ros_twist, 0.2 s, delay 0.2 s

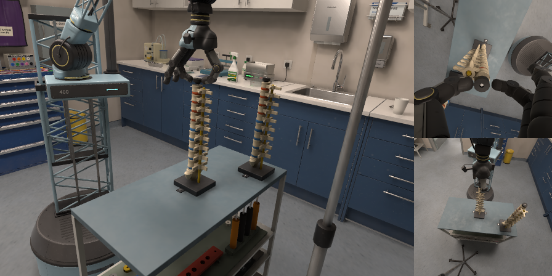R 706 310 392, 0 -1 -100, -81 -58 0, 33, tips 0 -30 158, 30 98 174, 0 26 160, -30 99 174. Camera 1521 -140 557, -79 49 -36, 50 86 6

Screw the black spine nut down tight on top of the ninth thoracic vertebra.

twist: {linear: {x: 0.002, y: -0.001, z: -0.004}, angular: {x: 0.00, y: 0.04, z: 1.68}}
gripper: {position: 0.038}
thumb: {thumb_x: 0.000, thumb_y: 0.006, thumb_z: -0.001}
index: {index_x: 0.000, index_y: 0.028, index_z: -0.020}
middle: {middle_x: 0.000, middle_y: 0.000, middle_z: 0.000}
ring: {ring_x: 0.000, ring_y: 0.025, ring_z: -0.019}
